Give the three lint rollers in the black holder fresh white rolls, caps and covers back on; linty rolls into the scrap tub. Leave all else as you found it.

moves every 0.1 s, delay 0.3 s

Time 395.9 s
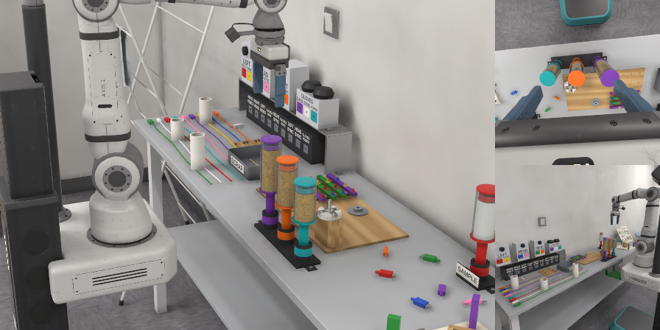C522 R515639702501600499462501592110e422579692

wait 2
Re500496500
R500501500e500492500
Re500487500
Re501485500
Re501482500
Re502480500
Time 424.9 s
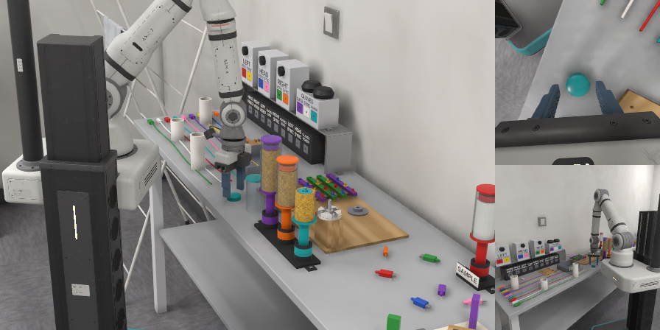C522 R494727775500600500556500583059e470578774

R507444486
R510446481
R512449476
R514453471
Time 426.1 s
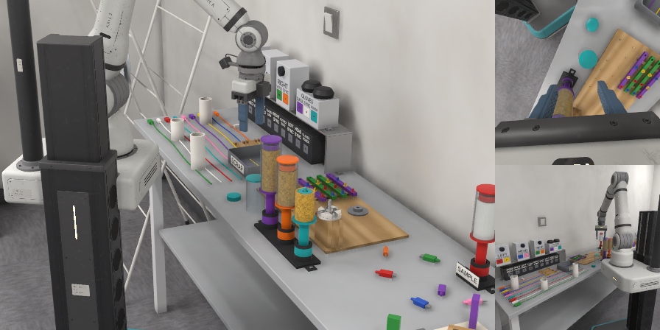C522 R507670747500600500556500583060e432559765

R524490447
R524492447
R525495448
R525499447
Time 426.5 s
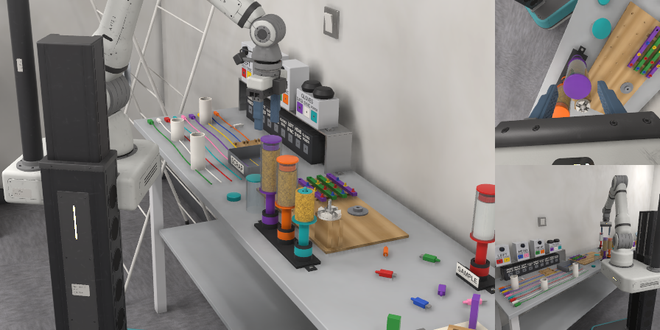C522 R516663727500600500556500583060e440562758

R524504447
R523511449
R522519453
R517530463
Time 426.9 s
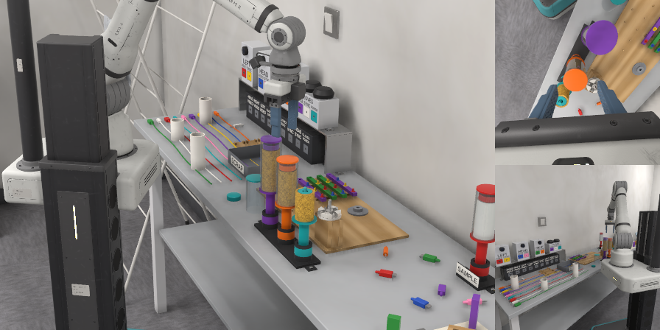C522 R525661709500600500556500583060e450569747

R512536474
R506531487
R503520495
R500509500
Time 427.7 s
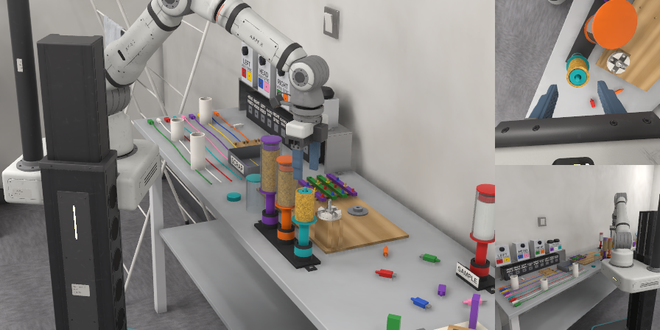C522 R537677684500600500556500583060e465585732

R500503500
R500509501
R500518501500500500497
R500528501
R500531500
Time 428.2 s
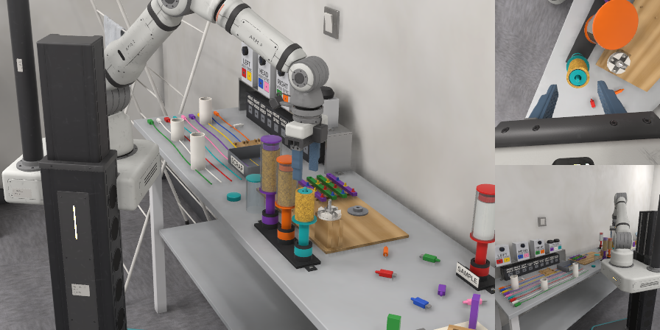C522 R537678684500600500556500583060e465585732

R500529500500500500497
R500522500
R500515500500500500497
R500508500
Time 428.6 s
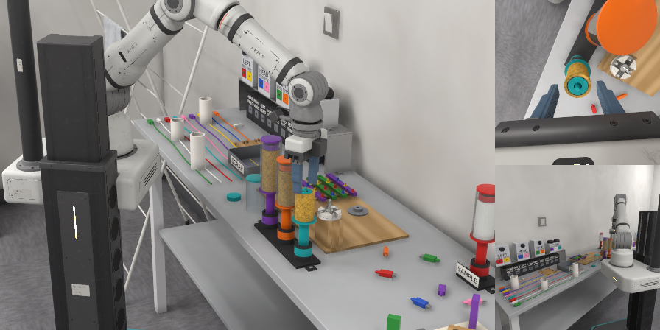C522 R537687684500600500556500583057e468588730

R500502500500500500497
hold
R500499500500500499497
hold
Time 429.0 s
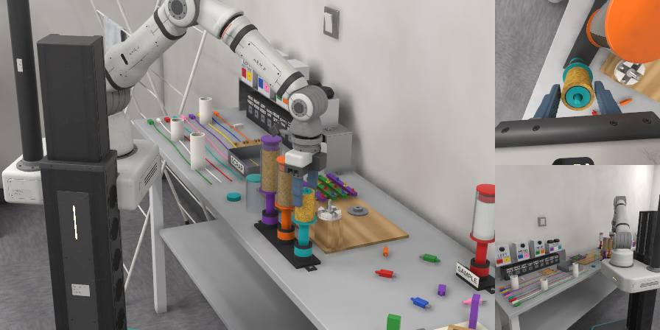C522 R537694684500600500556500583051e470590729

R500500500500500500497
hold
hold
hold
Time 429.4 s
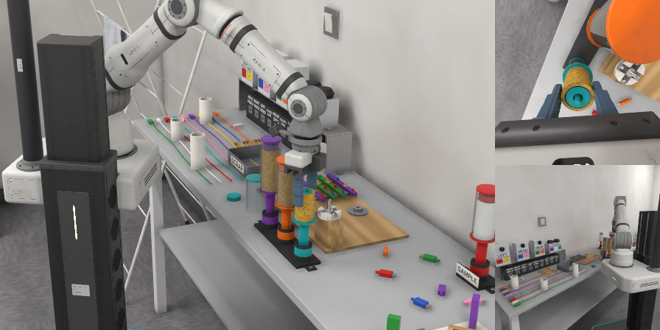C522 R537694684500600500556500583045e469590729

hold
R500494501
R500486501
R500474500
R500466500
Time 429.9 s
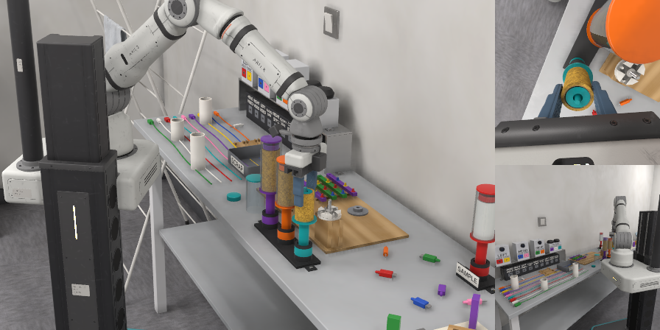C522 R537694684500600500556500583043e469590729

R501462500
R500463500
R500471500
R500479500
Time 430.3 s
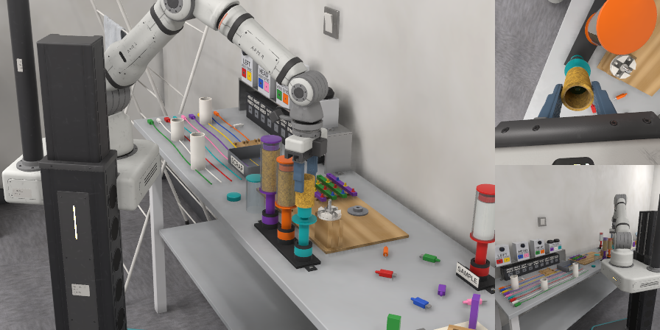C522 R537683684500600500556500583043e467587731

R500490500
hold
R500500500
hold
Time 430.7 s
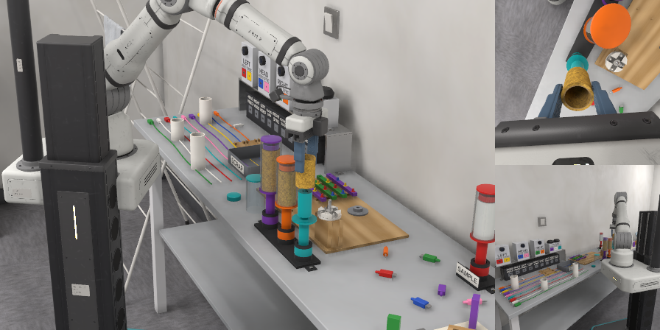C522 R537673684500600500556500583043e464583733

hold
R500493501
R499486504500499500500
R498474513500497500500
R497468524500496500500
R496469539500496500500
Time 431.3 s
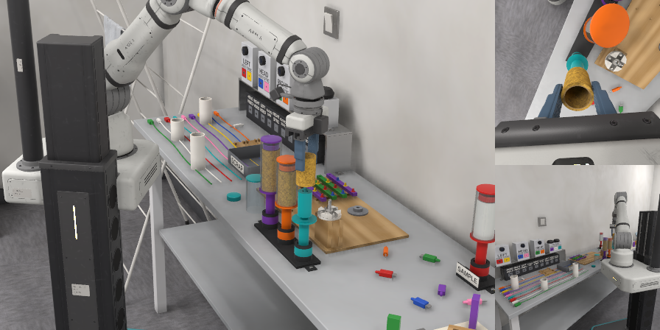C522 R537672684500600500556500583043e464583733

R494476549500496500500
R493483556500495500500
R493489558500495500500
R493494559501495500500
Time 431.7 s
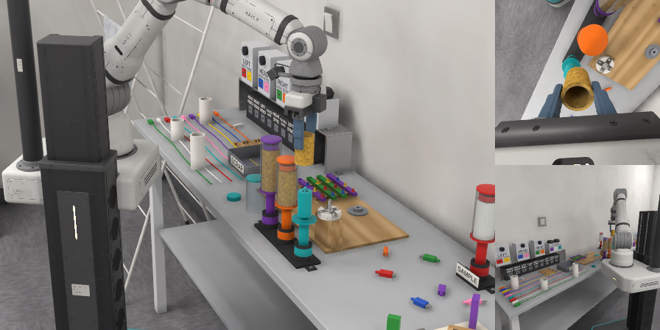C522 R536661693500600500553500585043e459577739

R493498559501495501500
R493500559501495500500
R493502559500495500500
R492502559500495500500
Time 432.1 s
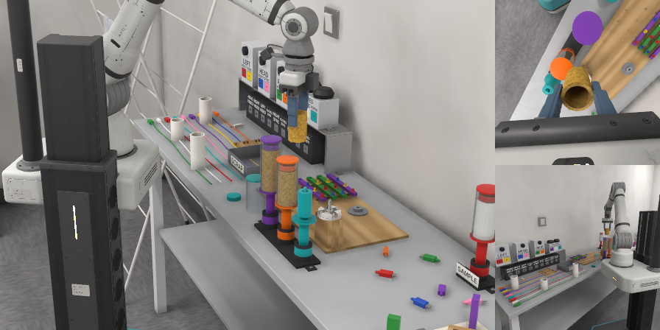C522 R533656716500600499547500588043e452569751

R493504558500495500500
R493505558501496500500
R493507558501496500500
R493507558501495501500
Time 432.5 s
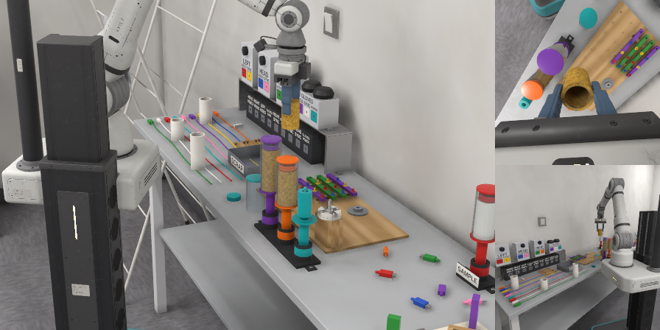C522 R529656739500600499541501591043e446564761

R493508558500495501500
R493510558500495500500
R492511558501495500500
R493512557501495500500
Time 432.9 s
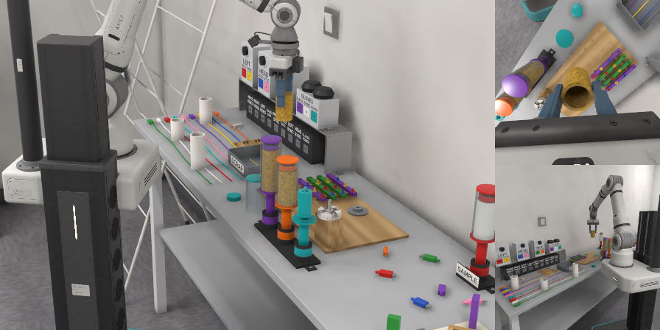C522 R526659762500600500535500594043e442562769

R493515556501495500500
R494518556501495500500
R493520555501496500500
R494523554500496500500
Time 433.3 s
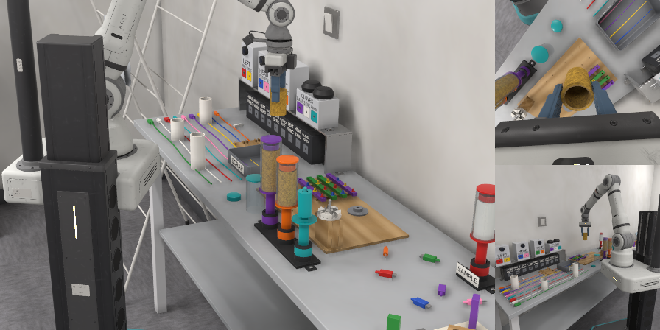C522 R523663786500600500528500596043e442562776

R494526552500495500500
R494531549500495500500
R494536545501495500500
R495541540501495500500
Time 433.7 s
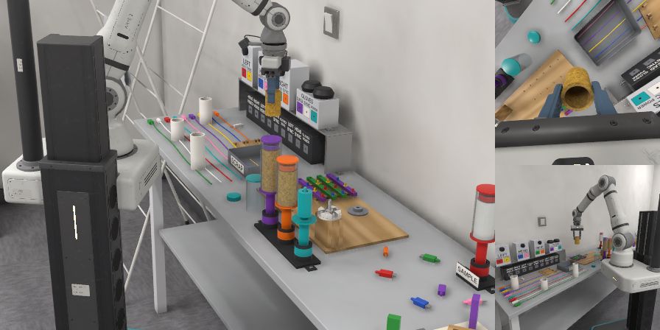C522 R520671808500600500522500598043e445564783

R496546534501495500500
R497548524500496500500
R498545515500496500500
R499534507
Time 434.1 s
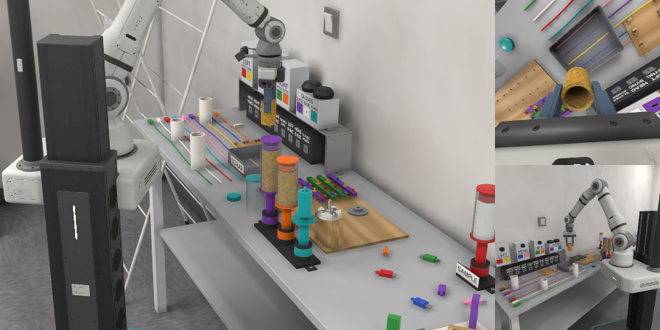C522 R518683824500600500516500599043e453569794

R499522503501498500500
R500510501
hold
R500500500
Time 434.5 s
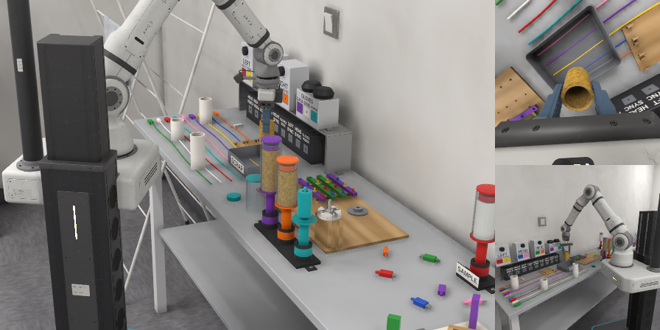C522 R517703834500600499510501600043e462577802

hold
hold
R500505500
R500512501
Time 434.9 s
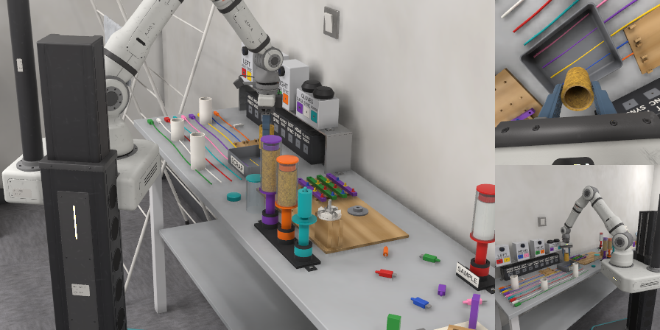C522 R517706834500600500509500600043e463579802

R499522502
R499529503500499500500
R499528502
R500522501
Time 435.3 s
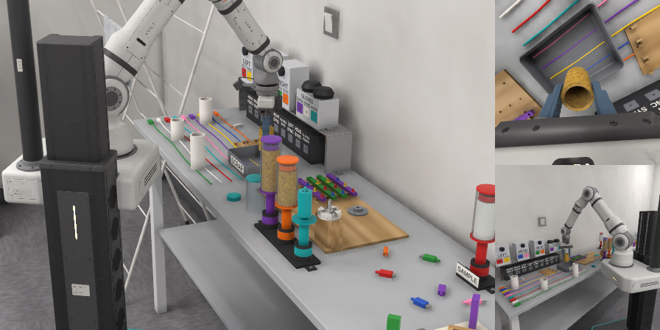C522 R517708834500600500509500600043e464580803

R500515501
R499511500500500499514
R500506500
R500502499500500500500
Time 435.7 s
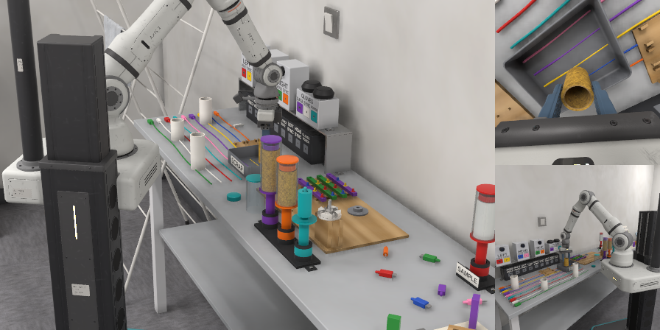C522 R516717835500600500508500600043e469585807

R500500500
hold
hold
R500493500
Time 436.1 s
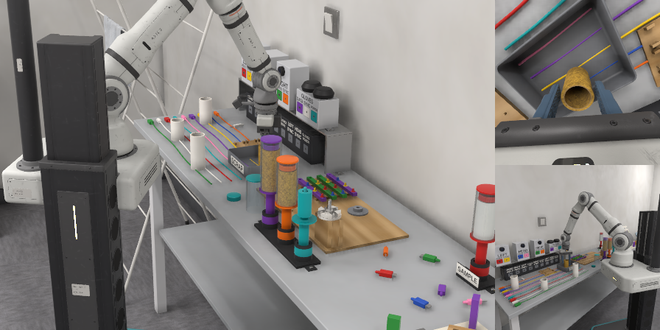C522 R516721835500600500508500600057e470587808

R500485500500499500503
R499471501500498500500
R495462504500495500500
R485461514500492500500
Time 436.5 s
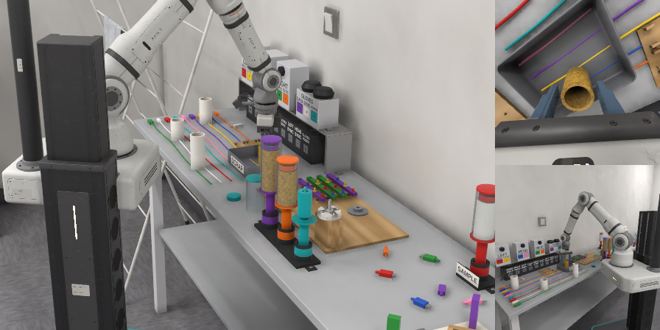C522 R516721835500600500508500600057e470587807

R472468524500490500500
R463481534500488500500
R458491538500487500500
R456499540500487501500
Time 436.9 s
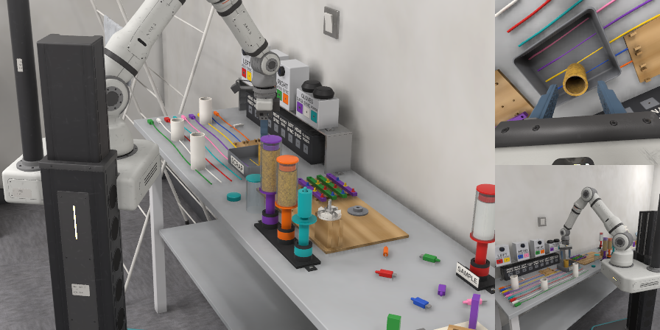C522 R514708837500600500502500600060e462579805

R455501540500488501500
R455503539500487500500
R456503539500487500500
R456503539500487500500
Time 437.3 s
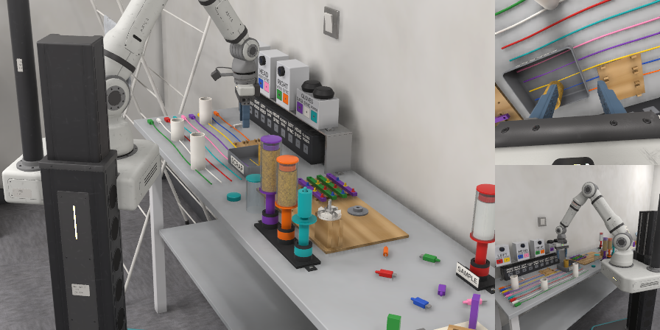C522 R498703852500600500485500599060e452575810

R456502540501488501500
R455502540501487501500
R456502540501487501500
R456503540500487500500
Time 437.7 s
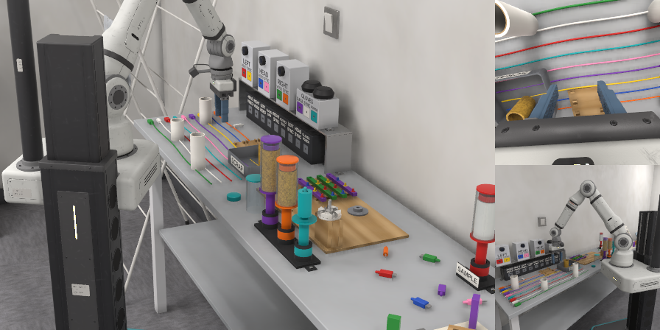C522 R480704867501600499467501595060e443575818

R456503539500488500500
R458502537500488500500
R463502533501489501500
R473501524501492501500
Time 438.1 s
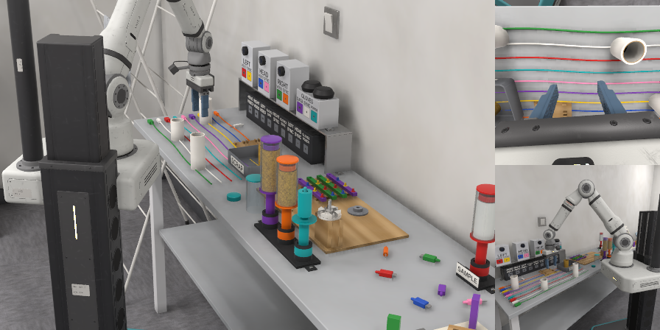C522 R461705883500600500451500587060e435577827

R483501515500495501500
R492500507500498500500
hold
hold
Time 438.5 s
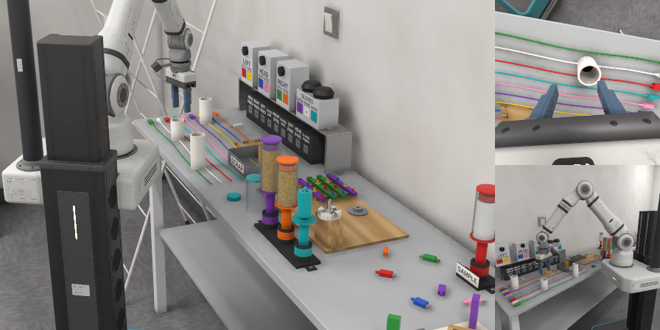C522 R447706895500600500440500580060e428580834

hold
hold
R499505501
R498512502500500500497
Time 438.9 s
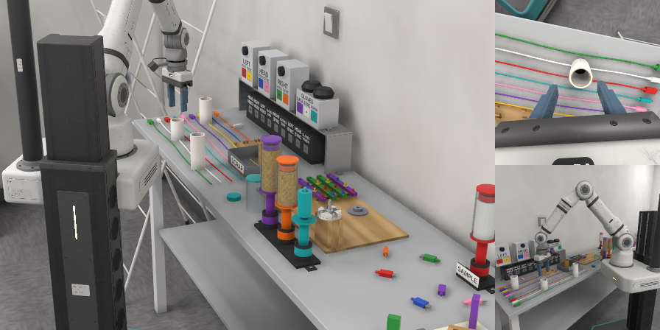C522 R444706898500600500437500578060e427581835

R497523503
R497530503
R498531502500500500497
R499526500
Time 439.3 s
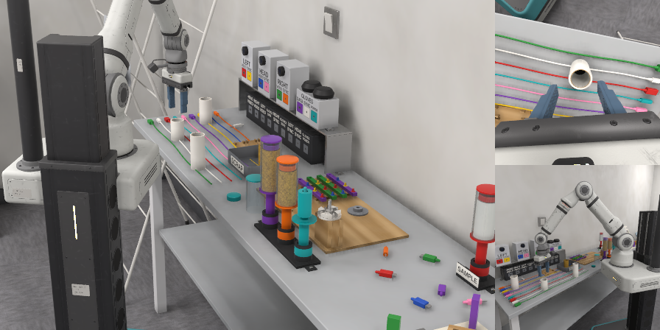C522 R444708898500600500437500578060e427582836

R500518500501500500497
R500511499
R500505500500500500497
hold
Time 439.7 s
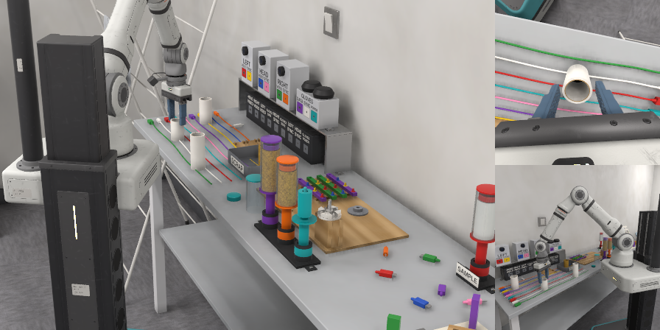C522 R443719899500600500437500578054e428588843

R500500500500500500497
hold
R500499500500500500497
hold
